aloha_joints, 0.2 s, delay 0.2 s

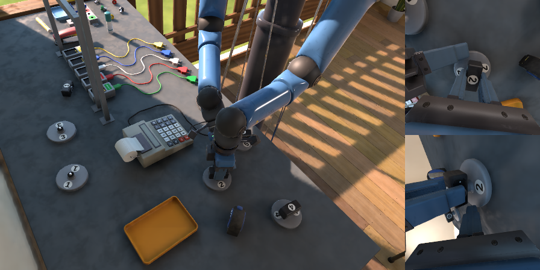R joints -24 -5 90 35 -38 -135, 485 50 896, 53 62 -57, -36 -44 -82, 0. L joints -23 22 75 0 -97 -39, 534 25 919, 1 -1 -100, 88 48 0, 28. Torso joints 793. Base. Camera 1015 114 1678, -60 -19 -78, -41 91 9
[-0.394, 0.390, 1.315, 0.004, -1.699, -0.673, 0.30, -0.419, -0.096, 1.568, 0.610, -0.656, -2.356, 0.00, 0.793, 0.000, 0.000, 0.000]

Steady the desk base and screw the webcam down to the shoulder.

[-0.397, 0.396, 1.305, 0.003, -1.700, -0.811, 0.19, -0.421, -0.088, 1.558, 0.613, -0.654, -2.357, 0.00, 0.792, 0.000, 0.000, 0.000]
